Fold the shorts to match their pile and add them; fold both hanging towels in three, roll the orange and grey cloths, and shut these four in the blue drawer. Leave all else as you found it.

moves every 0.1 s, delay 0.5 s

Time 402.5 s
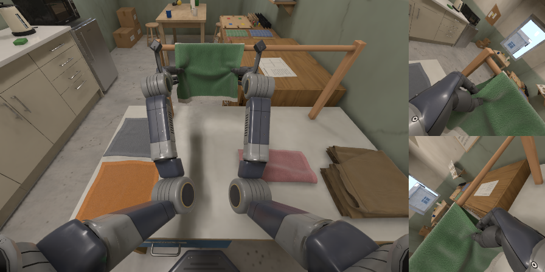C548 R530576404441526576581520556000t515542624i522552626m502549625r487547622l472549609e530611292 L475576405561526574579479442000t515461625i522448626m508449626r487453622l473451609e480606291 E500548

R501484473494497502500 L497484473495503499500
R501484473495497501500 L497484473495503499500
R502485473496497501500 L498485473496503499500
R502485472497497501500 L498486473497503499500
R501487473498498501500 L498487473497503499500
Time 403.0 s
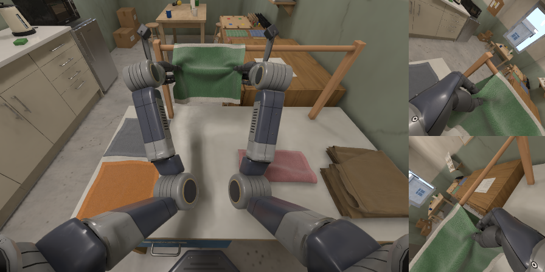C548 R531569392436533570577528557000t515542624i522552626m502549625r487547622l472549609e530607295 L474568393566532568575472441000t515461625i522449626m508449626r487453622l473451609e482602293 E500548

R501488474498498501500 L498487473498502499500
R501489475498498501500 L498489475498502499500
R501490477498498501500 L499490478498502499500
R500491480498498501500 L499491480498502499500
R500493483 L498493483
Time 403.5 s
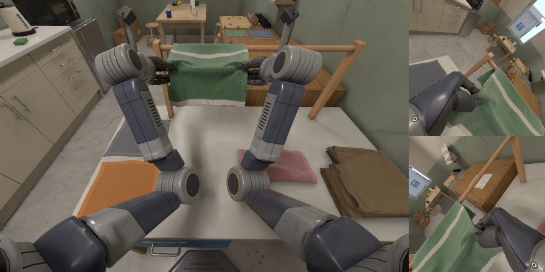C548 R531560376432536564573535559000t515543624i522552626m502549625r487547622l472549609e529603298 L473560377570536561571465439000t515461625i522449626m508449626r487453622l473451609e484598295 E500548

R501496490499499500500 L498496490499501500500
R501498496 L499498496
hold
L500500499
hold
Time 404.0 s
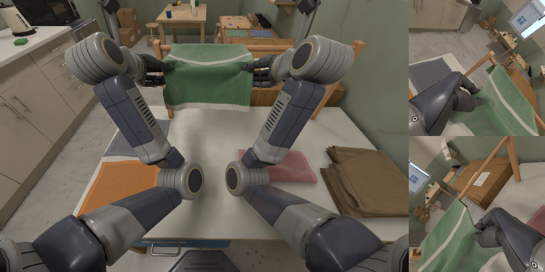C548 R531556366429537561571538560000t515543624i522552626m502549625r487547622l472549609e528600300 L472556367572537558569462438000t515461625i522449626m508449626r487453622l473451609e485594296 E500548

hold
hold
hold
B499500500
B491501500
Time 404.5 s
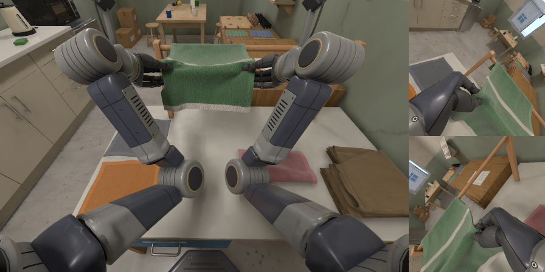C548 R531555364429537560570538560000t515543624i522552626m502549625r487547622l472549609e528599301 L472555365573537558569462438000t515461625i522449626m508449626r487453622l473451609e485594297 E500548

B478502500
B464503499
B453504499
B444504499
B440505499
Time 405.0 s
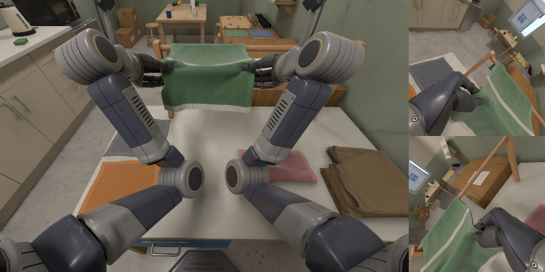C548 R532555364429537560570538560000t515543624i522552626m502549625r487547622l472549609e527599299 L472555365573537558569462438000t515461625i522449626m508449626r487453622l473451609e485594295 E500548

B441505498
B446505498
B454503499
B465503500
B478502500
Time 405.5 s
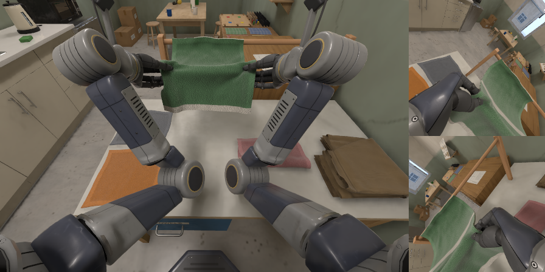C548 R531555364429537560570538560000t515543624i522552626m502549625r487547622l472549609e528599301 L472555364573537558569462438000t515461625i522449626m508449626r487453622l473451609e486594297 E500548

hold
hold
hold
hold
hold
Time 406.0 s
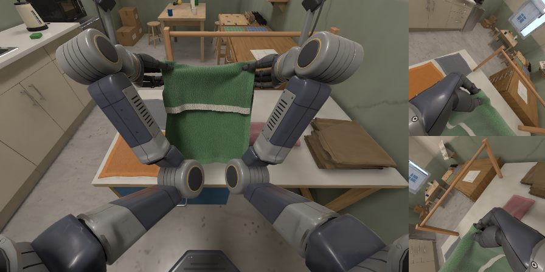C548 R532555365429537560570538560000t515543624i522552626m502549625r487547622l472549609e528599302 L472555366573537558569462438000t515461625i522449626m508449626r487453622l473451609e485594298 E500548

hold
hold
hold
hold
hold
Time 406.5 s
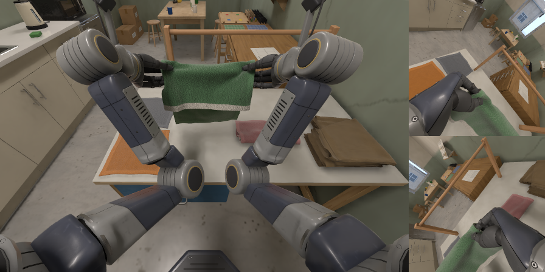C548 R532555364429537560570538560000t515543624i522552626m502549625r487547622l472549609e528599300 L472555365573537558569462438000t515461625i522449626m508449626r487453622l473451609e485594296 E500548

R500499498 L500499498
hold
hold
hold
hold
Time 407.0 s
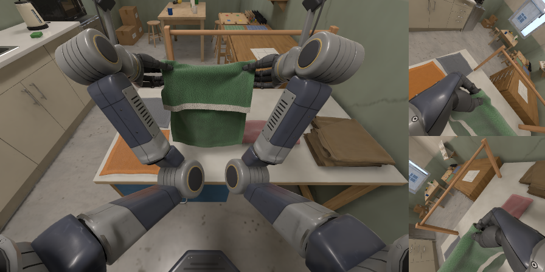C548 R532555364429537560570538560000t515543624i522552626m502549625r487547622l472549609e528599301 L472555365573537558569462438000t515461625i522449626m508449626r487453622l473451609e485594296 E500548

hold
hold
hold
hold
hold
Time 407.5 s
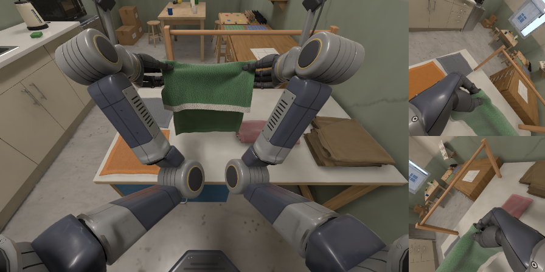C548 R531555364429537560570538560000t515543624i522552626m502549625r487547622l472549609e528599301 L472555365573537558569462438000t515461625i522449626m508449626r487453622l473451609e485594297 E500548

hold
hold
hold
hold
hold
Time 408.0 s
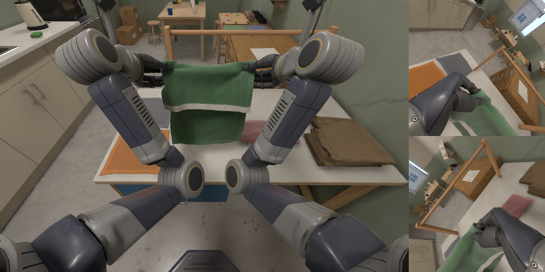C548 R531555364429537560570538560000t515543624i522552626m502549625r487547622l472549609e528599301 L472555365573537558569462438000t515461625i522449626m508449626r487453622l473451609e485594297 E500548

Le492504503
Le476512508
L499499499e463516511
Le458515511
Le457512509
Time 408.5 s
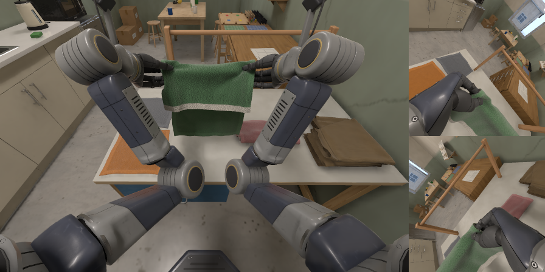C548 R531555364429537560570538560000t515543624i522552626m502549625r487547622l472549609e528599301 L472555365573537558569462438000t515461625i522449626m508449626r487453622l473451609e485594297 E500548

Le457510508
Le456506507
Le456504505
Le456500504
Le456497503
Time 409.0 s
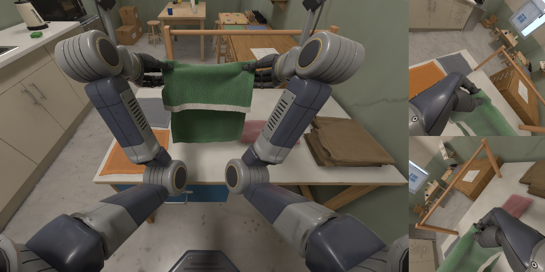C548 R531555364429537560570538560000t515543624i522552626m502549625r487547622l472549609e528599301 L473555365572537558569462438000t515461625i522449626m508449626r487453622l473451609e468601301 E500548

Le455494501
Le455491500
Le455488498
Le456484497
Le456481495
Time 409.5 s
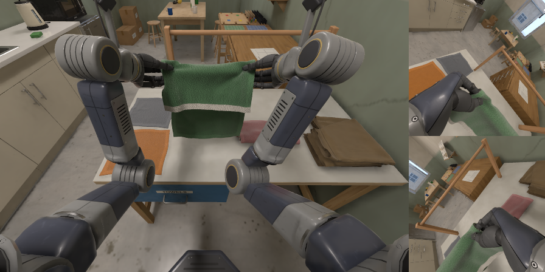C548 R532555364429537560570538560000t515543624i522552626m502549625r487547622l472549609e528599301 L473555365572537558569462438000t515461625i522449626m508449626r487453622l473451609e445602304 E500548

Le456477494
Le457473492
Le460469490
R501499497 L500499496e463467488
R500500490 L500499489e471475488
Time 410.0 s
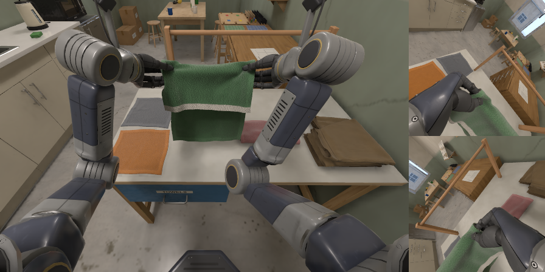C548 R532555364429537560570538560000t515543624i522552626m502549625r487547622l472549609e528599301 L473555365573537558569462438000t515461625i522449626m508449626r487453622l473451609e421594303 E500548

R500500482 L499499482e484489491
R500500479 L498500478e492499493
R500501479 L498501478
R499502479500499500500e482499493 L498502479
R499504480e465493487 L498503479500500500500
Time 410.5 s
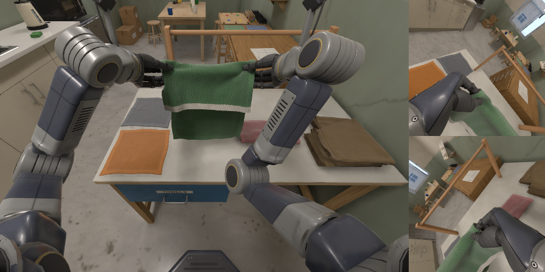C548 R532555364429537560570538560000t515543624i522552626m502549625r487547622l472549609e528599300 L472555364573537558569462438000t515461625i522449626m508449626r487453622l473451609e402579298 E500548

R498505481e465492485 L497504480
R498506482e473496485 L497505482
R498508484e483501487 L497507484500499500500
R498510487e490507487 L497509486
R498515490 L497515490
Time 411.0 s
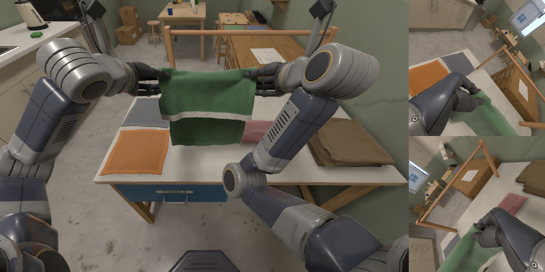C548 R531556353429537559570538560000t515543624i522552626m502549625r487547622l472549609e519599297 L471557354573537558569462438000t515461625i522449626m508449626r487453622l473451609e398580295 E500548

R498519494 L497519494
R498519501498500500500 L498520501498500500500
R500517509497500500500 L499517509497500500500
R502517518496500500500 L500516518496500500500e500507496
R502517522496500500500 L501516522496500501500e503505500
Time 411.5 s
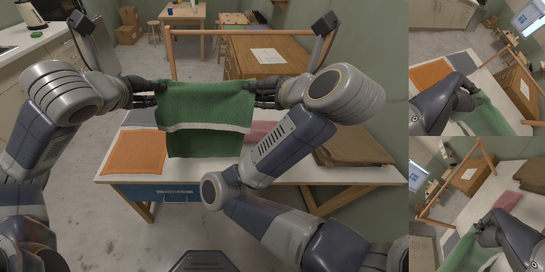C548 R529561345429537559570538561000t515543624i522552626m502549625r487547622l472549609e511601289 L469561346572537559569462439000t515461625i522449626m508449626r487453622l473451609e396585290 E500548

R502516522496500500500 L501516522496500501500e508510502
R502516520496500500500 L501516520497500500500
R502516519497500500500 L501516519497500500500
R502516518497500501500 L500516519497500500500
R502516518497500501500 L500516518496500500500
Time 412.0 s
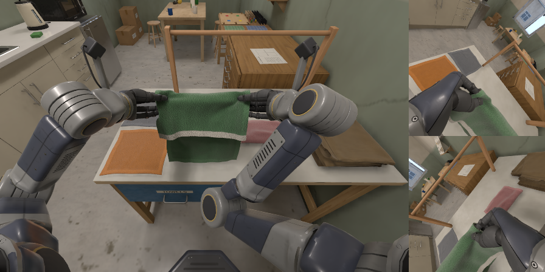C548 R528571350428540557570541559000t515543624i522552626m502549625r487547622l472549609e513608284 L469571351572539557569459441000t515461625i522449626m508449626r487453622l473451609e397592287 E500548

R502516518497500500500 L501516518496500500500
R502516518497501500500 L501516518497500500500
R502516518497501500500 L500515518497500500500e503500503
R501516517497500500500 L500515518497500500500e503498504
R501515516497500500500 L500514517497500500500
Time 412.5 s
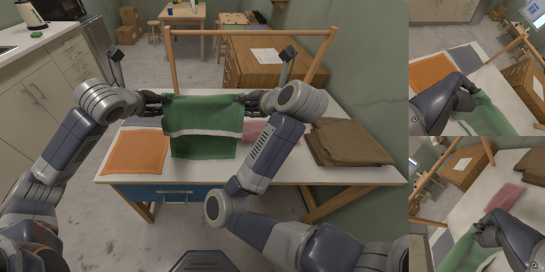C548 R528581361428543554569545556000t515543624i522552626m502549625r487547622l472549609e515610284 L469581362572543554569455443000t515461625i522449626m508449626r487453622l473451609e400597287 E500548

R502515516497500500500 L501514516497499500500
R502514516497500500500 L501514516497499500500
R501513515497500500500 L500514515497500501500
R501513514497501500500 L500513514
R501512513498501500500 L500512513498500500500
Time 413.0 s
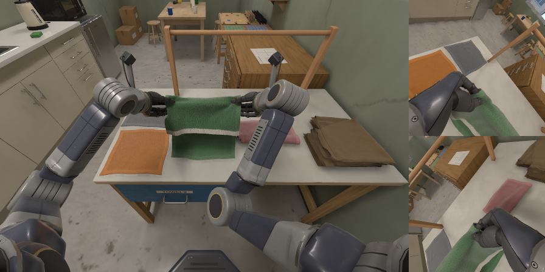C548 R528590372428546551569548553000t515543624i522552626m502549625r487547622l472549609e517610285 L469590372573547551569451446000t515461625i522449626m508449626r487453622l473451609e403598289 E500548

R502512512498500500500 L501511513497500500500
R502511511498500500500 L501510512e503496506
R501510511498500500500 L500510511498500500500
R501509510498500500500 L500509509
R501507507 L500507507499499500500
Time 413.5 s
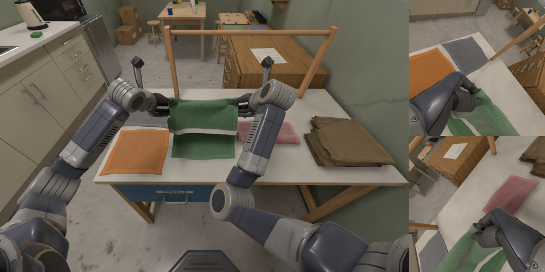C548 R528598380428549549569552550000t515543624i522552626m502548625r487547622l472549609e518609287 L469598381572549548569449449000t515461625i522449626m508449626r487453622l473451609e406598291 E500548

R502504503 L500504503499499500500
R501501500
L500498499
hold
hold
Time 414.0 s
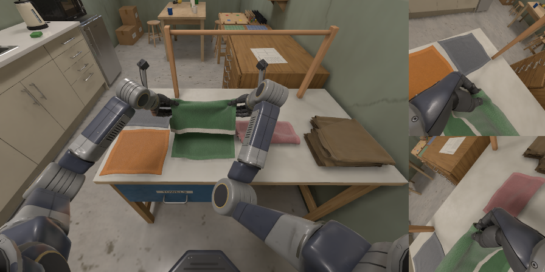C548 R528604387428551547569554548000t515543624i522552626m502548625r487547622l472549609e520608289 L469604387572551546569447451000t514461625i522449626m508449626r487453622l473451609e408597294 E500548

hold
hold
hold
B503500500
B512501500
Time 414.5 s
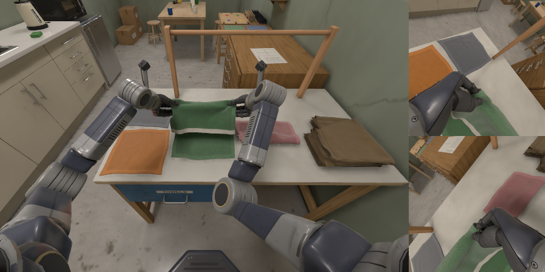C548 R528605388428551547569553548000t515543624i522552626m502548625r487547622l472549609e520608289 L469605388572551546569447452000t514461625i522449626m508449626r487453622l473451609e408597294 E500548

B524502500
R501501503499500500500 B532503499
B531502499
B521501499
hold
